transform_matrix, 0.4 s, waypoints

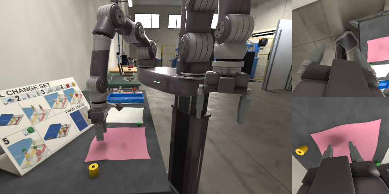R 401 21 898, 0 -1 -100, -43 -90 0, 52. L 142 375 1069, 1 1 -100, 64 -77 0, 94. Base. Camera 501 594 1236, -47 -83 -29, -87 49 1
right matrix: 0.904 -0.427 0.004 0.401 -0.427 -0.904 -0.007 0.021 0.006 0.005 -1.000 0.898; gripper: 0.052
left matrix: 0.769 0.639 0.005 0.142 0.639 -0.769 0.008 0.375 0.009 -0.003 -1.000 1.069; gripper: 0.094
base: 0.000 0.000 0.000

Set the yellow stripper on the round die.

right matrix: 0.907 -0.420 0.004 0.462 -0.420 -0.907 0.005 0.169 0.001 -0.006 -1.000 0.904
left matrix: 0.769 0.639 0.006 0.142 0.639 -0.769 0.008 0.374 0.010 -0.002 -1.000 1.069
